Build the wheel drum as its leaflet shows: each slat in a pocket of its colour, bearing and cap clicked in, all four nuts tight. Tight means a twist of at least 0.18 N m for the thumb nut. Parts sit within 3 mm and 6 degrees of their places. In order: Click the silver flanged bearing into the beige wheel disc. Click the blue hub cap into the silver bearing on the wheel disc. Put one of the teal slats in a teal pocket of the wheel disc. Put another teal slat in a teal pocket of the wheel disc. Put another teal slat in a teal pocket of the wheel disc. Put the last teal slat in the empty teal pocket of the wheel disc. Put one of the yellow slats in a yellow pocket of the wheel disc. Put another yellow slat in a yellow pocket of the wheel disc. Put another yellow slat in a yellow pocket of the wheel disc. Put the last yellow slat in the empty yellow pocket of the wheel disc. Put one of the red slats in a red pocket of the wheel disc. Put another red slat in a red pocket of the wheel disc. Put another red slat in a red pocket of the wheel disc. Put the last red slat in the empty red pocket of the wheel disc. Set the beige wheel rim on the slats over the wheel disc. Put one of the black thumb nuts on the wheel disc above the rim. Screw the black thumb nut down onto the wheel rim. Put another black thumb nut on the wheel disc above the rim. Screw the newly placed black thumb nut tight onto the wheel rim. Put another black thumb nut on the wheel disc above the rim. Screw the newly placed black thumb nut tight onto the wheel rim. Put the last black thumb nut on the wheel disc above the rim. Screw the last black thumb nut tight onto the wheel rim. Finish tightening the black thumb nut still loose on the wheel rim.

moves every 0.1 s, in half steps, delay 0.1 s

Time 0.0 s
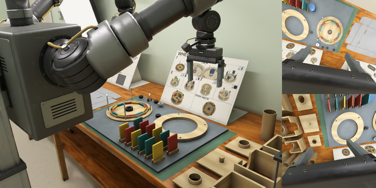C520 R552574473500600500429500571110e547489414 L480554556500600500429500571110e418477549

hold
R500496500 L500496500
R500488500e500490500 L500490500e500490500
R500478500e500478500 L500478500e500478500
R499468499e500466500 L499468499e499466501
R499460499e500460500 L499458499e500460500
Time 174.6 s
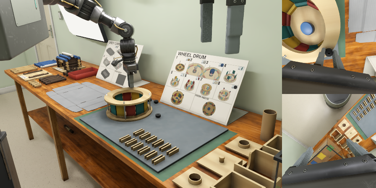C520 R535521370500600500488500599110e494435326 L477609578500600500478500598025e427504579

L501504498499614502500
L499504497499614502500
L499504497500614500500
L499504497499616502500e514488499
L499504497499616502500
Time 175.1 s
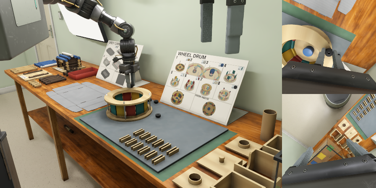C520 R535521370500600500488500599110e494435326 L477609578500600500572500569025e428502579

L499504497499614502500
L499504497499614502500
L499504497499614502500
L499504497499616502500
L499504497499616502500
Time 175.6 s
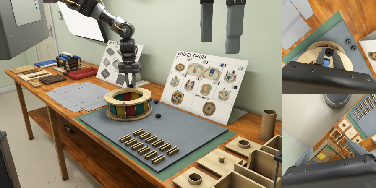C520 R535521370500600500488500599110e494435326 L478609578500600500597500474025e430500579

L499504497499614502500e513486498
L499504497499614502500
L499504497499614502500
L499504497500614500500
L498504499500614500500
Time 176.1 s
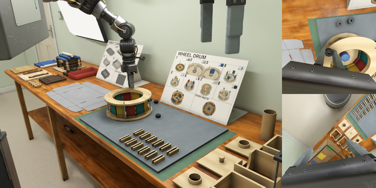C520 R535521370500600500488500599110e494435326 L478609578500600500527500404025e433497579

L498504499500614500500
L498504499500614500500e515486497
L498502499500614500500
L498502499502614501500
L498502499500614500500
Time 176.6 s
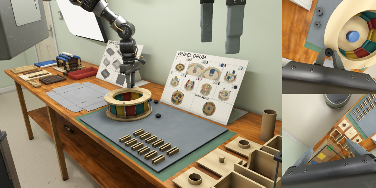C520 R535521370500600500488500599110e494435326 L478609578500600500432500427025e436494578

L498502499500612500500
L498502499500610500510e519484495
L498502499500576500500
L498502499500534500500
hold
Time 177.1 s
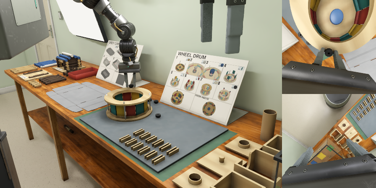C520 R535521370500600500488500599110e494435326 L477609578500600500401500511035e439490577

hold
L500498500500486500500
L500498500500470500500
L500498500500442500500e484512505
L500500500500416500500
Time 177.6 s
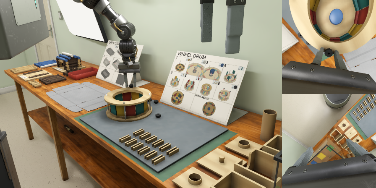C520 R535521370500600500488500599110e494435326 L477609578500600500400500505035e439490577

L500500500500404500500
L500500500500400500500
L500500500500400500500
L500500500500400500500
L500500500500400500500
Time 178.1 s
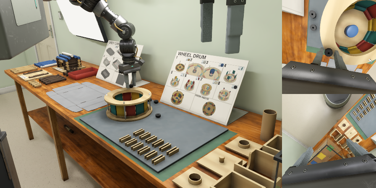C520 R535521370500600500488500599110e494435326 L477609578500600500430500429035e435494578

L500500500500400500500
L500500500502400501500
L500500500502400501500
L498500499500400500500e497504501
L498500499500400500500
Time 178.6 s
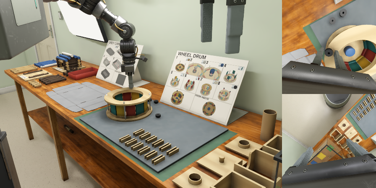C520 R535521370500600500488500599110e494435326 L478609578500600500514500401035e433497578

L500498500500400500500
L500500500500402500500
L500500500500432500500
L500500500500472500500
L500500500500494500500
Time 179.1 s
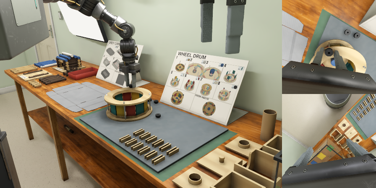C520 R535521370500600500488500599110e494435326 L477609578500600500582500443035e431499579

hold
L501498498500500500465
hold
L500500500
hold
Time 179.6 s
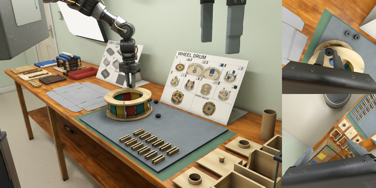C520 R535521370500600500488500599110e494435326 L478609578500600500584500446025e431499579

L500500500500502500500
L500502500500510500500
L500504500500522500500
L500504500500554500500
L500504500500590500500
L500504500500610500500
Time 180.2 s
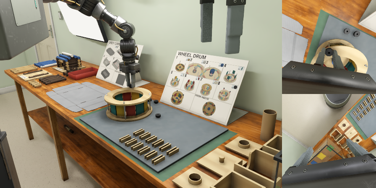C520 R535521370500600500488500599110e494435326 L477609578500600500572500431024e432499579

L500504500500614500500e510488499
L500504500500616500500
L500504500500614500500
L501504498500614500500
L501504498500616500500
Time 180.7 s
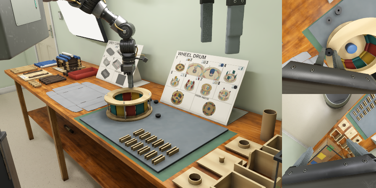C520 R535521370500600500488500599110e494435326 L477609578500600500480500402024e434496578

L499504497500614500500e513488498
L499504497500614500500
L499504497500616500500
L499504497500612500500
L499504497499578502500
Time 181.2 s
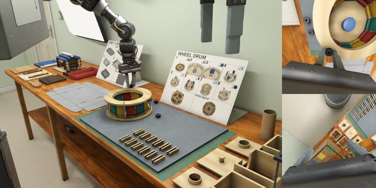C520 R535521370500600500488500599110e494435326 L478609579500600501405500467024e436493578

L499504497499534502500
hold
hold
L497504496499500502512
hold
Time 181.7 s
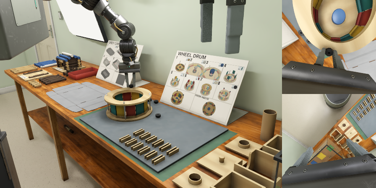C520 R535521370500600500488500599110e494435326 L478609579500600501400500501024e437492578

hold
L500500500
L500498500
L500482500500498500500
L502462501500494500500
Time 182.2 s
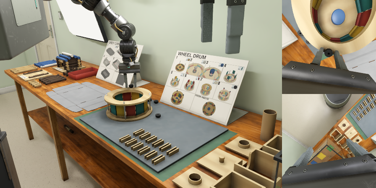C520 R535521370500600500488500599110e494435326 L477610578500600500400500501036e438492578

L506456501500462500500e489474508
L512464500500422500500
L515478502500398500500
L517492503500390500500
L519500503500388500500
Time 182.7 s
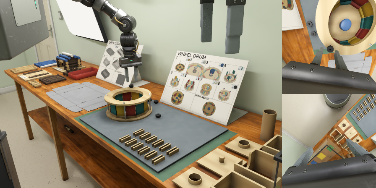C520 R535521370500600500488500599110e494435326 L480601578500600500411500455036e435489579

L517502503500388500500
L517500503500388500500
L517498503501386498500e509508496
L517500503502388501500
L518500501502388501500
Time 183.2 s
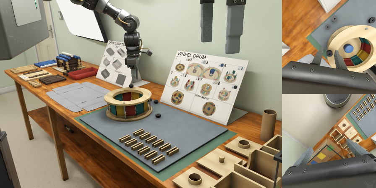C520 R535521370500600500488500599110e494435326 L484601579500600500492500400036e436492578

L518500501500388500500
L519500503501388498500
L517500503500388500500
L515500502500388500500
L517498503500388500500
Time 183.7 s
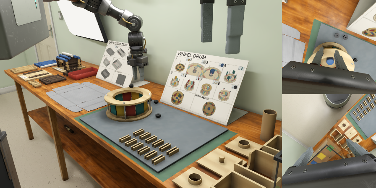C520 R535521370500600500488500599110e494435326 L489601580500600500581500441036e439496576

L517500503500386500500
L517500503500388500500e511510492
L517500503500388500500
L519498503500388500500
L517500503502388501500
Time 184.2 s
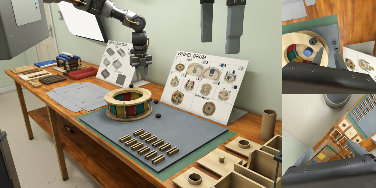C520 R535521370500600500488500599110e494435326 L494601580500600500592500539036e441500574

L518500501500388500500
L515500502500388500500
L517500503500386500500
L518500501500386500500
L517508503500388500500
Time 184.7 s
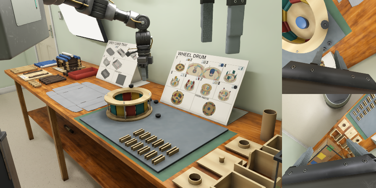C520 R535521370500600500488500599110e494435326 L498601581500600500514500599036e444505571

L517518503500392500500e522518480
L511546501500422500500
L506574501500460500500
L502578501500486500500
L500562500
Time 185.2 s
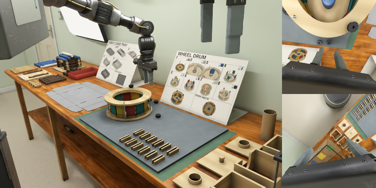C520 R535521370500600500488500599110e494435326 L501610582500600499441500581036e451513565

L500536500
hold
hold
hold
L500506500500494500500
